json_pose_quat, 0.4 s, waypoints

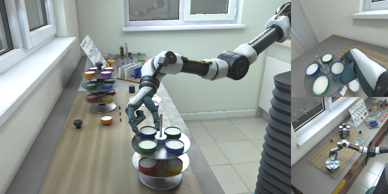R 740 -137 145, 5 68 -73, 100 -7 0, 32, tips 15 14 124, 14 77 126, 6 45 62, -10 42 56, -22 42 51. Base. Camera 1083 428 504, -48 -80 -36, -85 52 -1
{"arm": {"position": [0.740, -0.137, 0.145], "rotation": [0.252, -0.682, -0.632, -0.269], "gripper": 0.032, "thumb": [0.015, 0.014, 0.124], "index": [0.014, 0.077, 0.126], "middle": [0.006, 0.045, 0.062], "ring": [-0.010, 0.042, 0.056], "little": [-0.022, 0.042, 0.051]}, "base": [0.000, 0.000, 0.000]}

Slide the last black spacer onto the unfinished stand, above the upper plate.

{"arm": {"position": [0.739, -0.142, 0.154], "rotation": [0.252, -0.683, -0.631, -0.270], "gripper": 0.036, "thumb": [0.015, 0.011, 0.124], "index": [0.014, 0.081, 0.125], "middle": [0.006, 0.043, 0.068], "ring": [-0.010, 0.041, 0.060], "little": [-0.022, 0.041, 0.054]}}
